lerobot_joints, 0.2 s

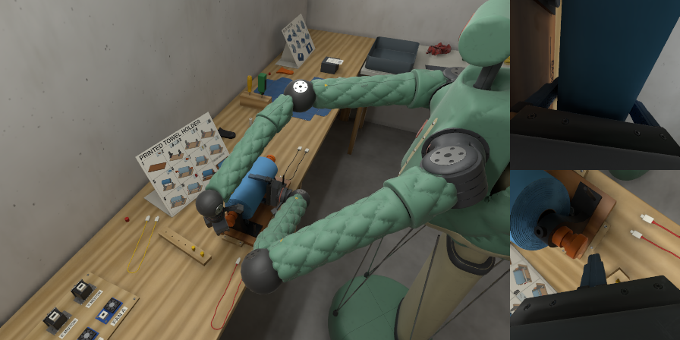R joints 89 -20 -116 61 -82 85 34, 711 358 119, 0 -31 -95, -72 66 -22, 0. L joints 61 40 -109 117 -39 -92 19, 711 117 117, 100 6 0, 0 -1 100, 110. Torso joints 847. Base. Camera 272 1005 1098, 32 -67 -67, -90 -43 -1
{"right_j1.pos": 88.8, "right_j2.pos": -19.6, "right_j3.pos": -115.7, "right_j4.pos": 60.7, "right_j5.pos": -82.3, "right_j6.pos": 84.8, "right_j7.pos": 33.6, "right_grip.pos": 0, "left_j1.pos": 61.2, "left_j2.pos": 39.5, "left_j3.pos": -108.6, "left_j4.pos": 116.7, "left_j5.pos": -39.0, "left_j6.pos": -91.7, "left_j7.pos": 19.0, "left_grip.pos": 100, "t1.pos": 846.8, "forward.pos": 0.0, "left.pos": 0.0, "turn_left.pos": 0.0}

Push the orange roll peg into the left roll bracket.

{"right_j1.pos": 89.4, "right_j2.pos": -18.4, "right_j3.pos": -115.6, "right_j4.pos": 62.4, "right_j5.pos": -82.3, "right_j6.pos": 84.7, "right_j7.pos": 34.0, "right_grip.pos": 0, "left_j1.pos": 62.4, "left_j2.pos": 39.9, "left_j3.pos": -109.5, "left_j4.pos": 116.8, "left_j5.pos": -38.8, "left_j6.pos": -90.1, "left_j7.pos": 19.8, "left_grip.pos": 100, "t1.pos": 845.2, "forward.pos": 0.0, "left.pos": 0.0, "turn_left.pos": 0.0}
